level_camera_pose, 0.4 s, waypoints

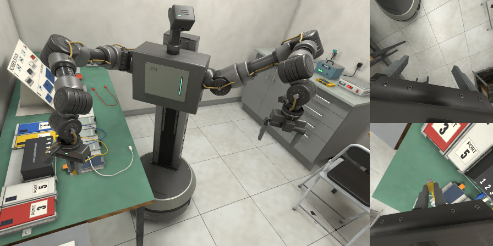R -310 656 520, -1 100 -2, -98 0 20, 15. L 418 493 609, 0 100 0, 97 0 -23, 110. Base. Camera 765, 8 60 80, 99 -14 0
R422664380499600498402500520015 L604623402500600500597500477110 B500500500

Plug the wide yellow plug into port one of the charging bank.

R413663390499600499423500564000
